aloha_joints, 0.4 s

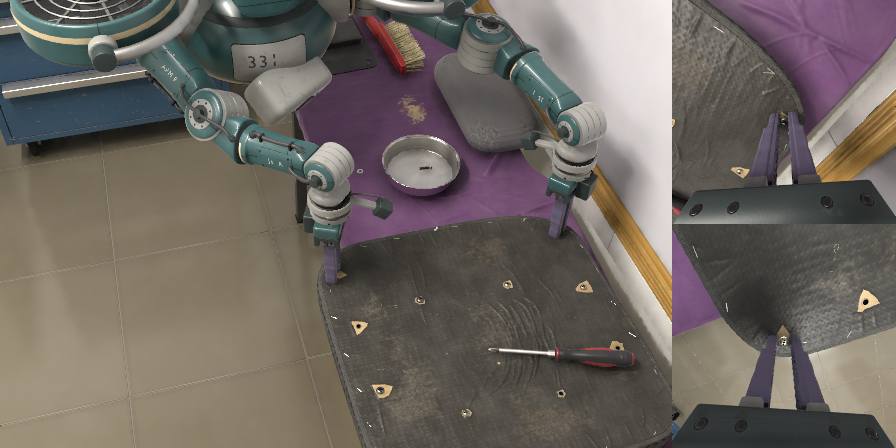R joints 71 -18 -47 37 39 -98 158, 419 34 83, 4 2 -100, 90 -43 3, 18. L joints 84 45 -86 31 -93 83 -157, 424 435 83, 4 3 -100, -61 79 0, 11. Torso joints 412. Camera 1253 -187 1170, -64 17 -75, 25 97 1
[1.460, 0.786, -1.507, 0.540, -1.617, 1.446, -2.734, 0.13, 1.235, -0.314, -0.825, 0.646, 0.673, -1.706, 2.761, 0.22, 0.412]

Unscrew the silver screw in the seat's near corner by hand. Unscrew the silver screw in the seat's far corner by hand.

[1.462, 0.769, -1.504, 0.502, -1.613, 1.444, -2.917, 0.00, 1.231, -0.326, -0.802, 0.634, 0.645, -1.699, 2.912, 0.00, 0.412]
